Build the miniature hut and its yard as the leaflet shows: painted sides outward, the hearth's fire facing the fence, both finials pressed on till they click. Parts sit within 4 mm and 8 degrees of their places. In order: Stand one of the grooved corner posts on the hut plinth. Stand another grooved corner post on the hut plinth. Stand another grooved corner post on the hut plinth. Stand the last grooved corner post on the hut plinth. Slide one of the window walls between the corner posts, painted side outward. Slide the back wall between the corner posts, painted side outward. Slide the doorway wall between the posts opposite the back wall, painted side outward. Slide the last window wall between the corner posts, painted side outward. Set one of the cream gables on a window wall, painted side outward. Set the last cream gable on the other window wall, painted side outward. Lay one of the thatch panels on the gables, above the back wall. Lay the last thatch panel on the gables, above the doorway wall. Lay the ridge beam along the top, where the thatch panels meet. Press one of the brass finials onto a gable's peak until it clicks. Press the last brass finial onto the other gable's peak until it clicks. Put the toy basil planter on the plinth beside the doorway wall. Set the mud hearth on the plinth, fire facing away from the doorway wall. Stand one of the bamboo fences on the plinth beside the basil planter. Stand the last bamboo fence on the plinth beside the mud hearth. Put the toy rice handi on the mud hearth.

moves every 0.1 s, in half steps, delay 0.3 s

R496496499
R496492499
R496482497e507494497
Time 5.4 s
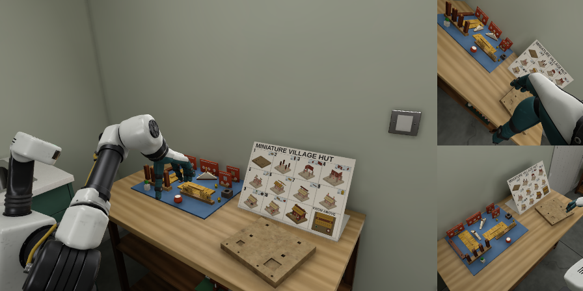C520 R461593427500600500544500590096t515488623i521606624m504606625r487607622l472604602e431585338

R494470497502500498500e509482493
R495458495e514470490
R494450497e508454491
R496442497e497438491
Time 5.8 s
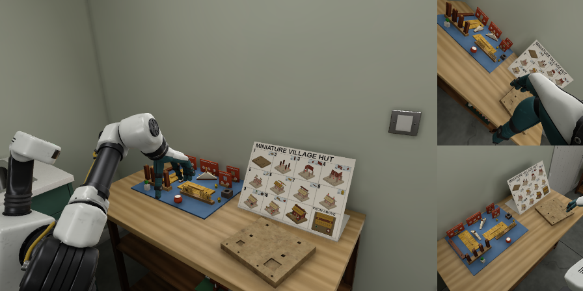C520 R461592427500600500544500590096t515488623i521606624m504606625r487607622l472604602e430584338

R496440499e493432493
R496444501e497438493
R496448501e505448493
R496448501e505448493
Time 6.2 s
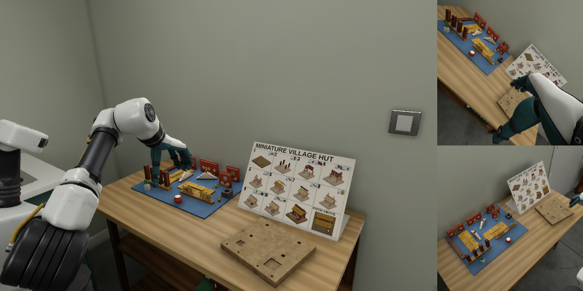C520 R460582426500600501544499590096t515488623i521606624m504606625r487607622l472604602e429574336

R498450502e505448493
R498452502e507452493
R498452502e507452493
R498450502e505450495
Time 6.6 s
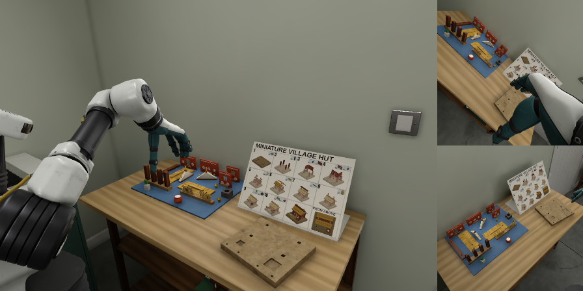C520 R460571426500600501544499590096t515488623i521606624m504606625r487607622l472604602e427560335

R498448502e501446494
R498450502e501448496
R497454504e503452496
R497456504e505454497
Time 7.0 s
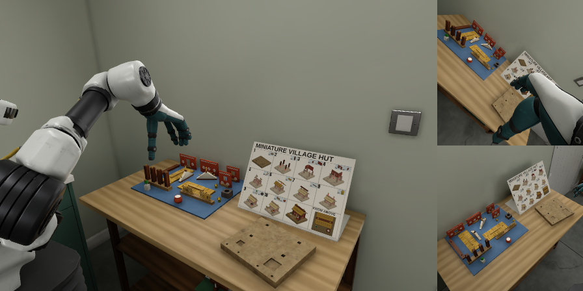C520 R460562426500600501544499590096t515488623i521606624m504606625r487607622l472604602e426548334

R497454504e503452496
R498454502e505452497
R497454504e502452498
R499456504e502452498
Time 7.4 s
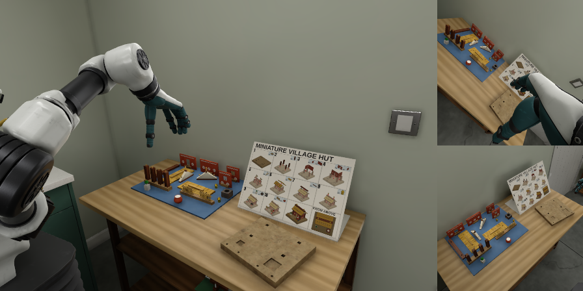C520 R460554426500600501544499590096t515488623i521606624m504606625r487607622l472604602e425536333

R499458504e504454499
R499458504500500500500e504456499
R497460504e506458499
R497466504e513466498
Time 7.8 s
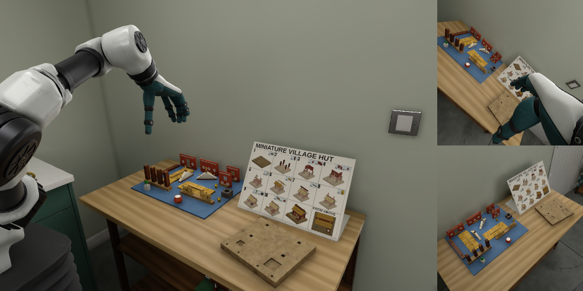C520 R460545426500600501544499590096t515488623i521606624m504606625r487607622l472604602e423525333

R497476506498500500500e521480496
hold
hold
R499498504
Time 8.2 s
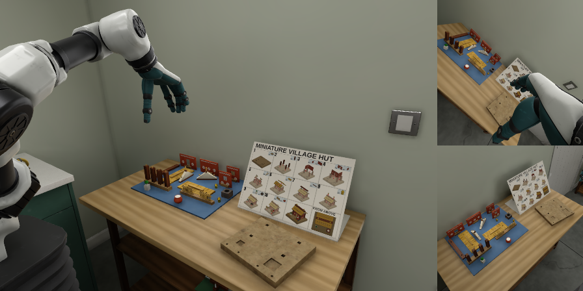C520 R460538426500600501544499590096t515488623i521606624m504606625r487607622l472604602e423515333

hold
hold
hold
B501501503
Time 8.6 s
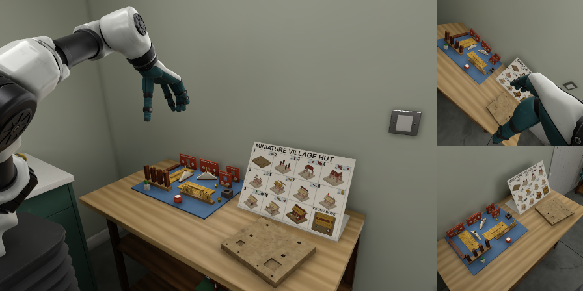C520 R461538427500600500544500590096t515488623i521606624m504606625r487607622l472604602e425513332

B504504513
B508509529
B513514545
B516519557
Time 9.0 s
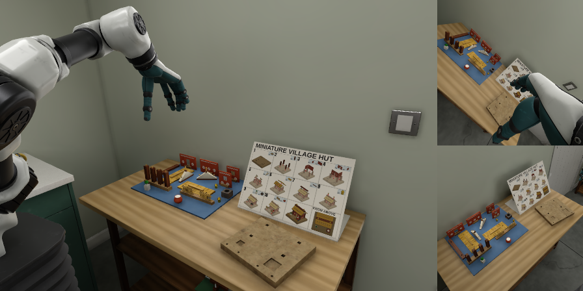C520 R460538428500600500544500590096t515488623i521606624m504606625r487607622l472604602e425513333

B518521565
B519522567
B518521564
B515518555
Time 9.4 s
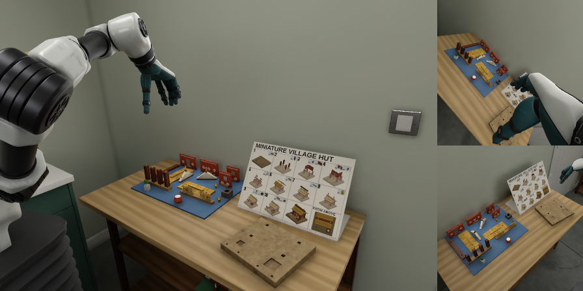C520 R451538453500600500530500595096t515488623i521606624m504606625r487607622l472604602e428512351

B511513541
B507507525
hold
hold
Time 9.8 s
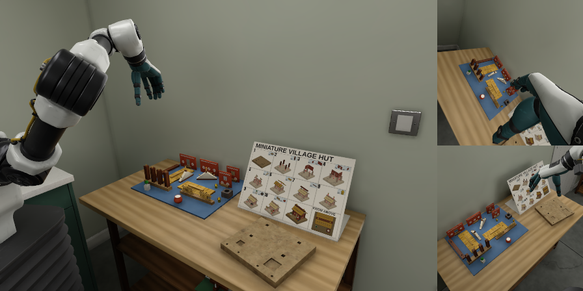C520 R434538483500600499513500599096t515488623i521606624m504606625r487607622l472604602e430513379

hold
hold
hold
hold
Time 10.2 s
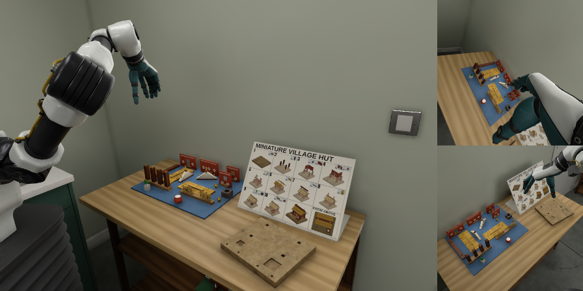C520 R432538486500600500510500599096t515488623i521606624m504606625r487607622l472604602e431514386

hold
hold
hold
hold
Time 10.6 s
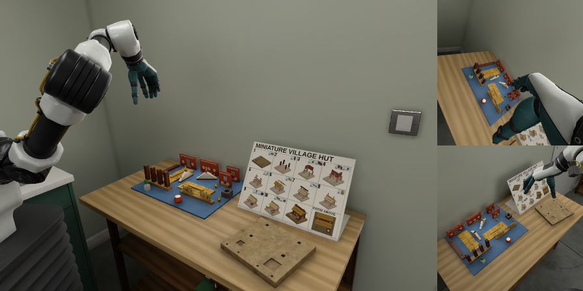C520 R431538486501600500510500599096t515488623i521606624m504606625r487607622l472604602e430513385

hold
hold
Ri498500500m500487500r500495501
Ri496500500m500461491r500472499l501485506
Ri495500500m501443468r501440477l505454502
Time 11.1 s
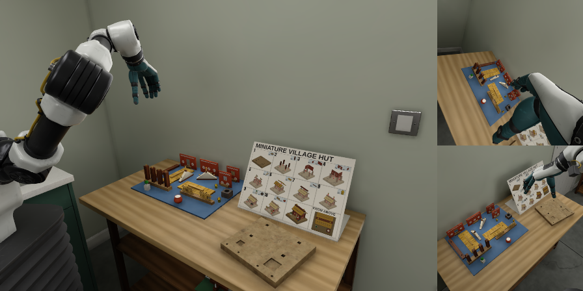C520 R432538486500600500510500599096t515488623i521606624m504606625r487607622l472604602e430513385

Rm502453453r502441452l507437478
Ri498500500m502476459r504465447l506452454
Rr503492467l504480458
Rr500500488l501498479
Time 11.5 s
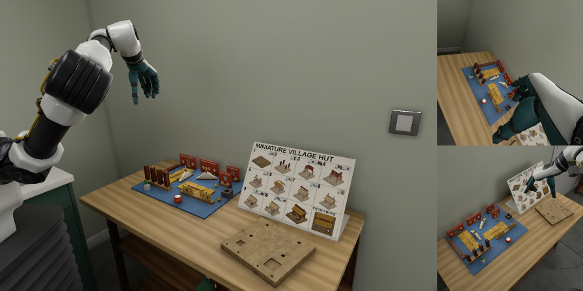C520 R432538486500600500510500599078t515488623i517605624m505556606r485560612l473573609e430513385

Rl500501493
R501500506499496504500t500509501i499491501r500500498l501501496
R514508513502486513500t500512501i500489501r500500499
R528520523504474521500t500513501i500487501
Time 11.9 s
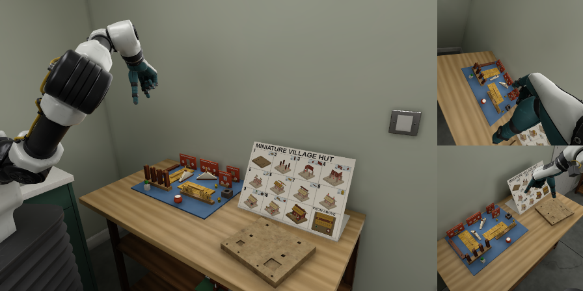C520 R431538486500600500510500599072t515488623i516605624m506543575r490540567l478538563e430513385

R541534534507464530500t500512500i500487500
R545544542511456532500t500513500i500486500
R540554550517454531500t500513500i500488500
R535562555521452528500t500512500i500487500e551612570
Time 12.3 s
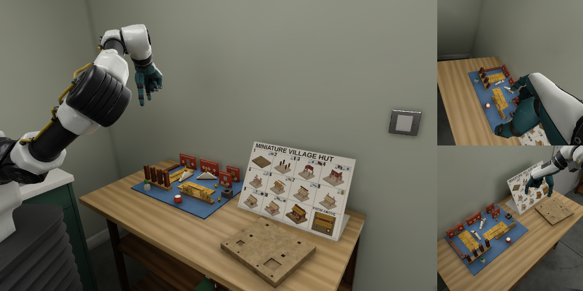C520 R435541489490600502498498600053t515500624i515592625m506543575r490540566l479539559e438521389

R530568560528454523500t500511500i500489500e533592565
R528570560535458518500t500509500i500495500e523600567
R519572566543462510500t500503500i500499500e518616570
R512572573549466500500t501507499i501490498m500500499r500500499l500500499e509612566
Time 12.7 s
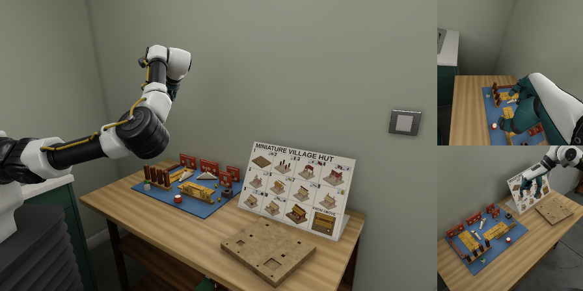C520 R443552499468594507468482593029t515515624i515576625m506543575r490540566l479539559e452544403

R500564571545472486500t500502500i500497500m500501500r499500500l500500501
R487556565537480472500t501512498i501489498m500500499r500500499l500500499
R478550557520492465500t499500500i499502501m500500501r500500501l500500501
R477550553502506466500i499503501
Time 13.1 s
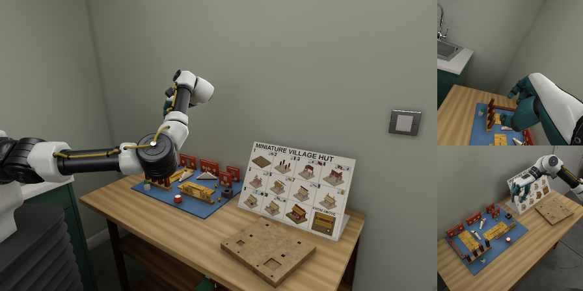C520 R447567513459588525448455573017t516523624i516568625m506543574r490540566l479539559e456564416

R486556556486522473500t499495501
R499560567478536484500
R509566577474550496500
R512570581473560505500
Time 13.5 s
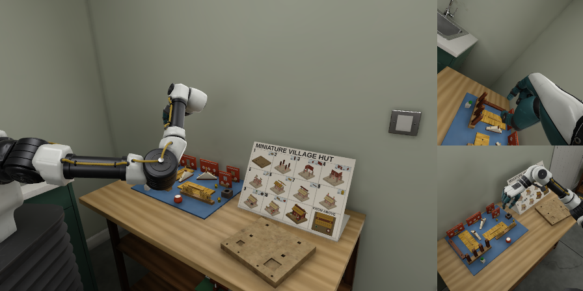C520 R444578525477592532436461567015t515526624i515568625m506543575r490540566l479539560e453579427

R510576583474566510500
R506580580474568512500
R497584577474570512500
R485584573472568509500
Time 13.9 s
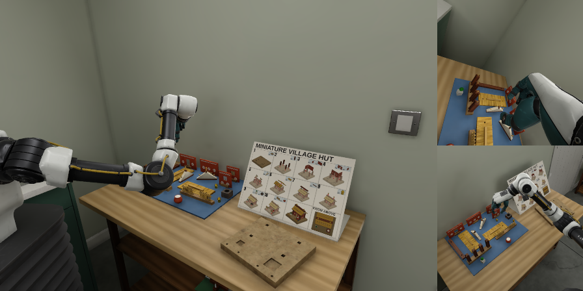C520 R446593540487597521463476590018t515524624i515569626m506543575r490540566l479539560e444595445

R472588566471568505500
R459586560472564499500
R446580554473558491500
R433570547472552485500
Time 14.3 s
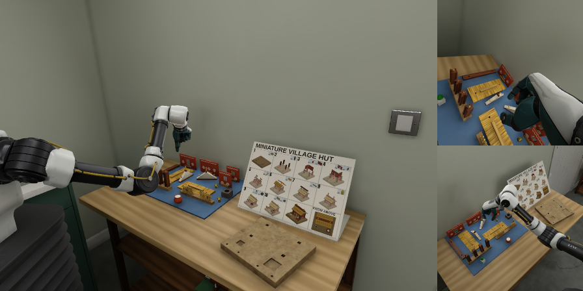C520 R445610556486599508509493599018t515524624i515569626m506543575r490540566l479539560e425606464

R420556541476544477500
R411542535477538470500
R416526528482526466500
R425510521487516467500
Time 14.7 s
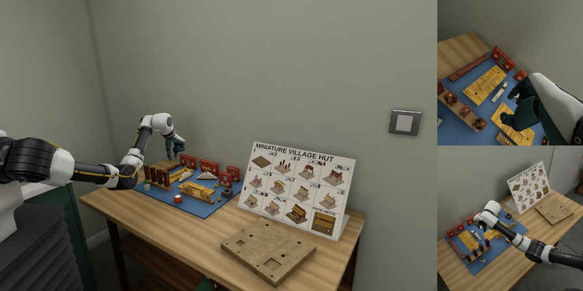C520 R434625566491599494545509589018t515524624i515569626m506543575r490540566l479539560e402609479

R438500518493510472500
R440496516494508475500
R455496513495504481500
R475498506496502489500
